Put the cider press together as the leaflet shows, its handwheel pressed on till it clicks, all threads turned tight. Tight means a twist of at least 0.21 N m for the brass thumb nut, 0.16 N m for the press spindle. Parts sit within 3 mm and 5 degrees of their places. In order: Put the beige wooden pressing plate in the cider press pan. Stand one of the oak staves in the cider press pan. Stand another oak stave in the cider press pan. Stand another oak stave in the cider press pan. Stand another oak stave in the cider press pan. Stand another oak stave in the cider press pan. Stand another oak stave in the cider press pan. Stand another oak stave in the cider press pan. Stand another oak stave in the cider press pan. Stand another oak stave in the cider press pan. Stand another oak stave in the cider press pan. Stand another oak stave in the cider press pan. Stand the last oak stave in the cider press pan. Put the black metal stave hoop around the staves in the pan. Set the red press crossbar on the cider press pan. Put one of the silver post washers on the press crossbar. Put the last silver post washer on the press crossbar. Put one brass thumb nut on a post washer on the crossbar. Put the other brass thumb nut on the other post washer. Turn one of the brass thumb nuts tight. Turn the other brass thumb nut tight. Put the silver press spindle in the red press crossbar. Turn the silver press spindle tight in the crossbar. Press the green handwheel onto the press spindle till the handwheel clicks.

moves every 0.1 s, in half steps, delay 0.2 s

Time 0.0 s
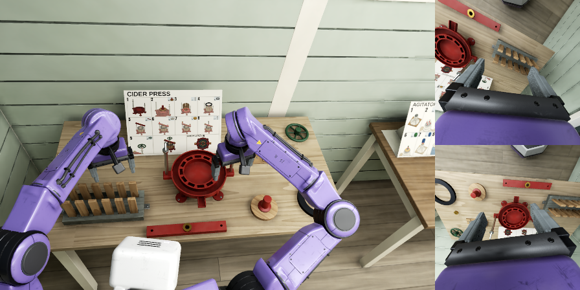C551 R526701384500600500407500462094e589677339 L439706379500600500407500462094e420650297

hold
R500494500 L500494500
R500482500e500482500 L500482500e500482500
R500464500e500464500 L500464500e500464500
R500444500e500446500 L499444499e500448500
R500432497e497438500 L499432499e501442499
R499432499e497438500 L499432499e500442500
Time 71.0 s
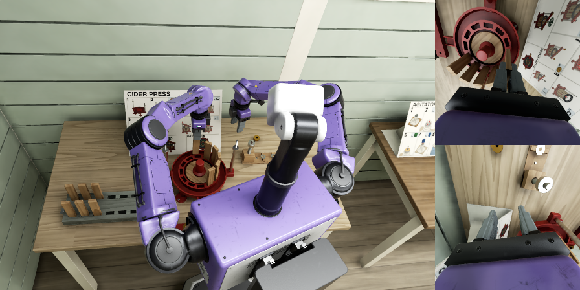C551 R542761486500600500544500410046e604671441 L499746454500600499487501599011e465662382

hold
hold
hold
L497504500
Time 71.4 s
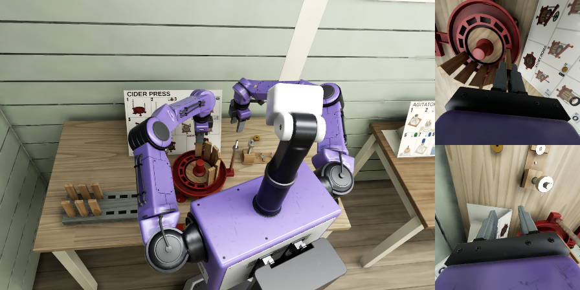C551 R541761486500600500544500410046e604671441 L501750454500600500487500599011e467665383

L497510500
L497522500
L499532499
L500540500
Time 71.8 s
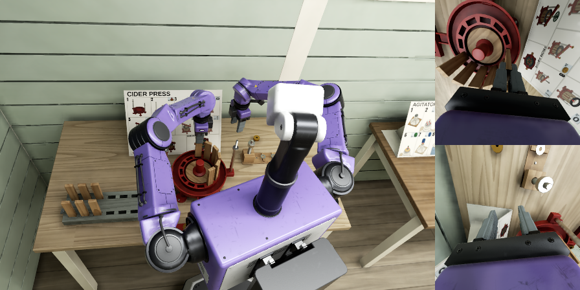C551 R541761486500600500544500410046e604671441 L500751454500600500487500599011e467665383

L500540500
L500528500
hold
hold
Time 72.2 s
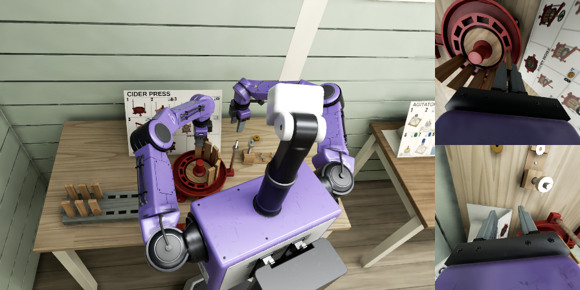C551 R541761486500600500544500410046e604671441 L501757454500600500487500599011e468668384

hold
hold
L500504500500500500517
hold
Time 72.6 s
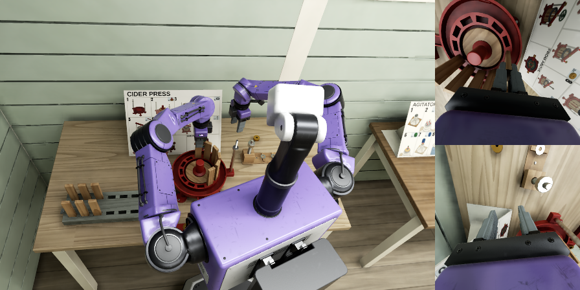C551 R541760486500600500544500410046e604671441 L501758454500600500487500599011e468669384

hold
hold
L499494499
L500472500
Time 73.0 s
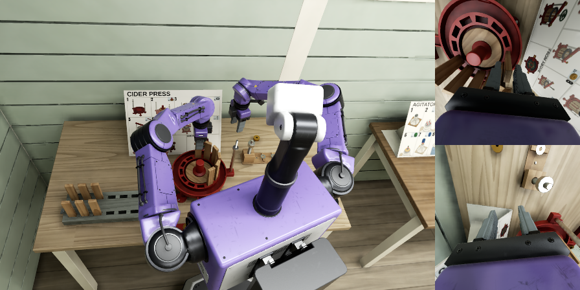C551 R541761486500600500544500410046e604671441 L501758454500600500487500599028e468669384

L493450501500500500506
L466438504
L432440508
L398462513e446496482
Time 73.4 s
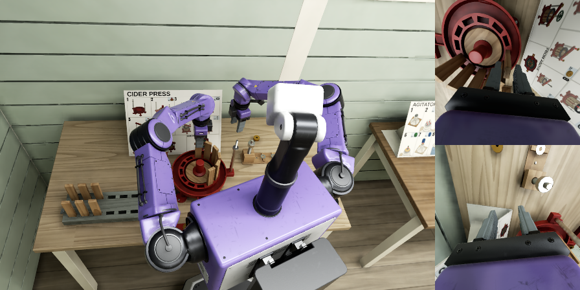C551 R541761486500600500544500410046e604671441 L500754454500600500487500599034e468667384

L372484514
L360504507
L356512497
L359516477
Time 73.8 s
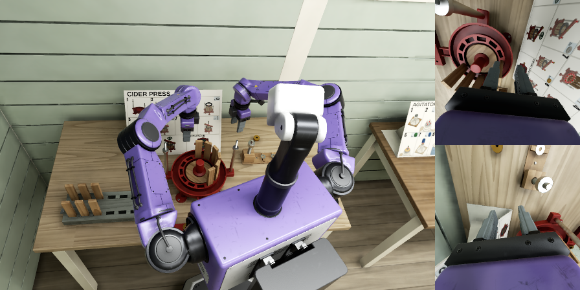C551 R541761486500600500544500410046e604671441 L484748456500600500487500599034e461665381

L363518460
L368518442e416492444
L373518429e414492435
L377518420e414492427
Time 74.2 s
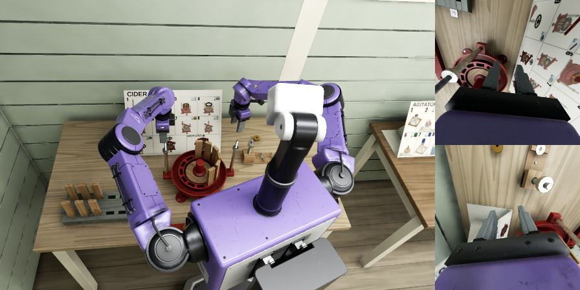C551 R541761486500600500544500410046e604671441 L462750453500600500488500599034e449666376

L382518413e420490422
L388518407e424492417
L392518403e432492414
L395518401e435498408
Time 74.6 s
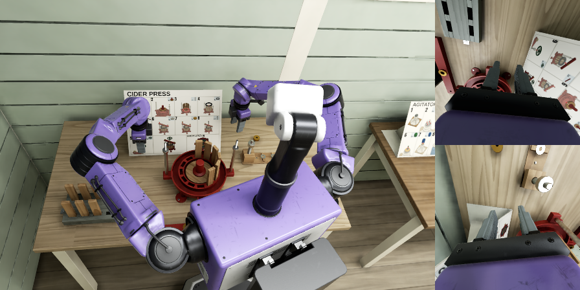C551 R541761486500600500544500410046e604671441 L442753440500600501488499599034e436664365

L397518399e440504408
L397520399
L397522399
L398528401
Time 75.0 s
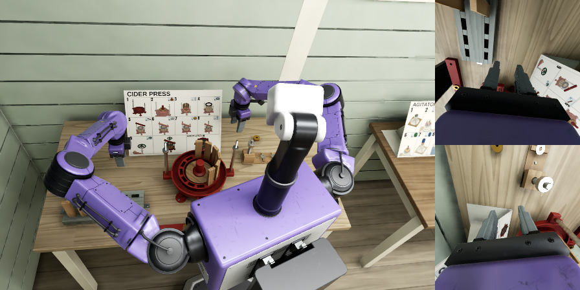C551 R541761486500600500544500410046e604671441 L425756424500600501488499599034e425664350

L405534405
L428546428
L453556451e484532471
L476560476e492532497
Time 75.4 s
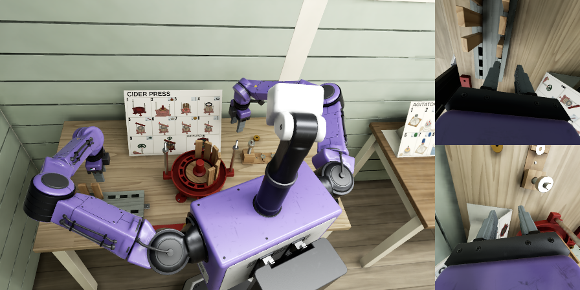C551 R541761486500600500544500410046e604671441 L410761409500600501488499599034e418666336

L489554491e495530507
L497538497e498520510
Le500508503
hold
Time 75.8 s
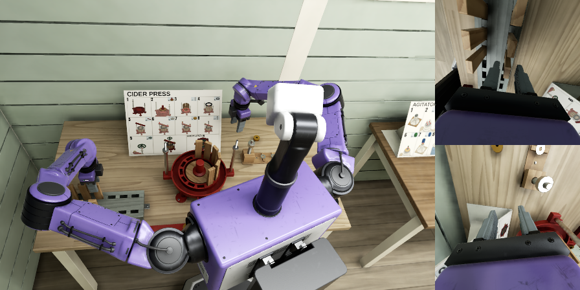C551 R541761486500600500544500410046e604671441 L405770404500600500488500599034e416671333

hold
hold
hold
L500500500500500500466
hold
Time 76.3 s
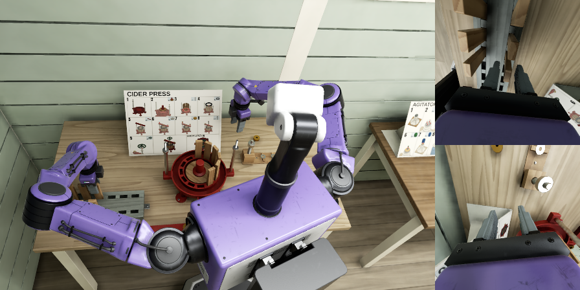C551 R541761486500600500544500410046e604671441 L405771404500600500488500599034e416672333

hold
hold
L501488501
L500462500
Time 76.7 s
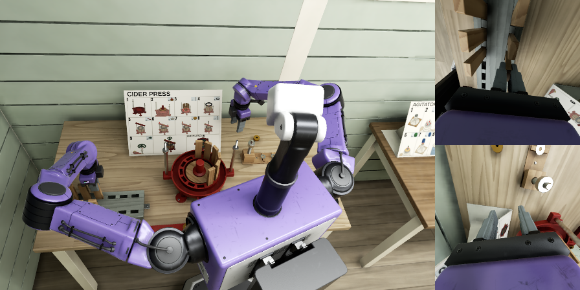C551 R541760486500600500544500410046e604671441 L405771404500600500487500599011e416672333

L517438504
L545426505
L582430509
L614444515e513460505
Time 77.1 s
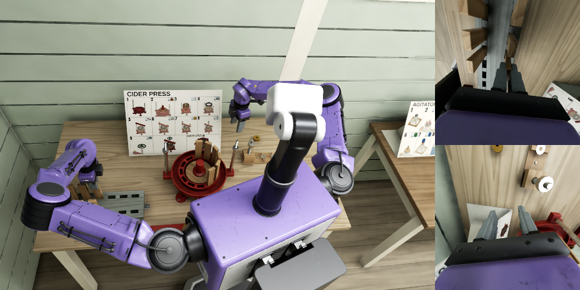C551 R541761486500600500544500410046e604671441 L405767404500600500487500599011e416670332

L631458516e517462522
L639468516e521462532
L642472516e527460541
L642474516e532462549
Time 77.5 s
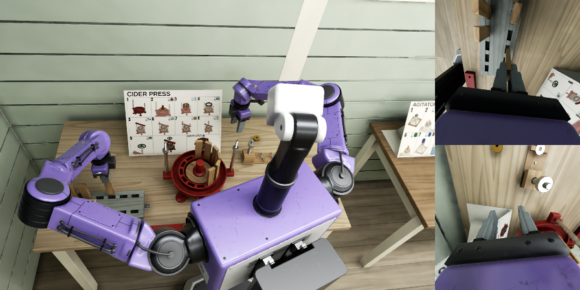C551 R541761486500600500544500410046e604671441 L420757406499600501487499599011e418663332

L645476516e537462555
L645476516499500499500e543464561
L645478516e548464564
L644478518e554466567
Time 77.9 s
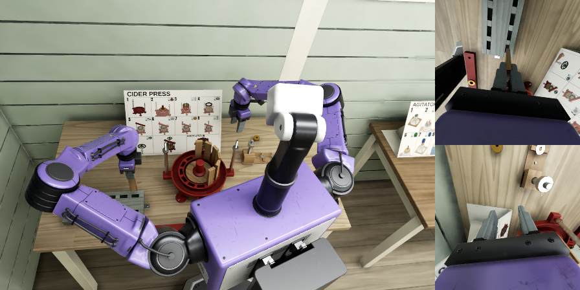C551 R541761486500600500544500410046e604671441 L443753409499600500487499599011e422656339

L642480516e561468569
L645480516e566470569
L645482516e572474570
L645484516e579478569
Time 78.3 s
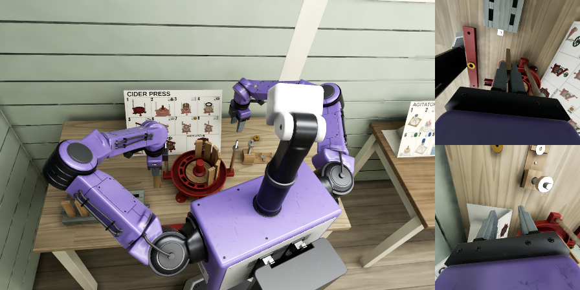C551 R541761486500600500544500410046e604671441 L466749412499600500487500599011e431651350

L642488516e583486567
L639494516e585492566
L618506514e575502558
L585522509
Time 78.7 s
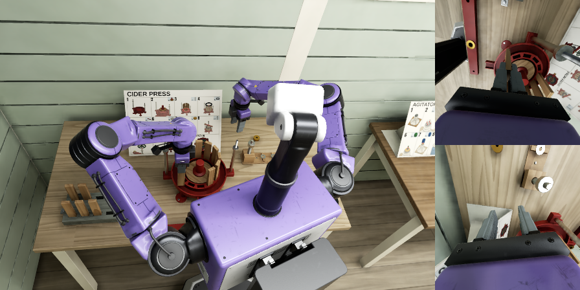C551 R541761486500600500544500410046e604671441 L489747415499600500487500599011e443647361

L546526506
L518520502
hold
hold
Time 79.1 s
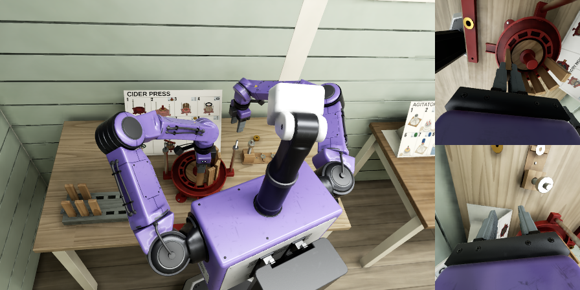C551 R542761486500600500544500410046e604671441 L505749417500600499487500599011e453647369

hold
hold
L500516500
L500534500
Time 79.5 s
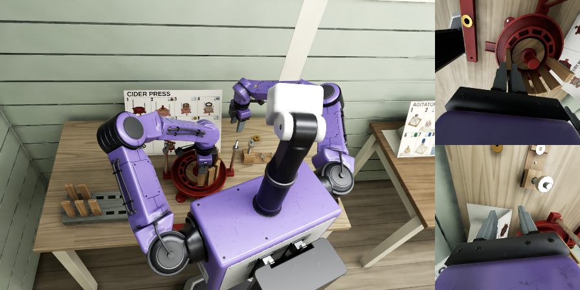C551 R541761486500600500544500410046e604671441 L505750417500600500487500599011e454648370

L499546499
L500546500
L499532501
hold
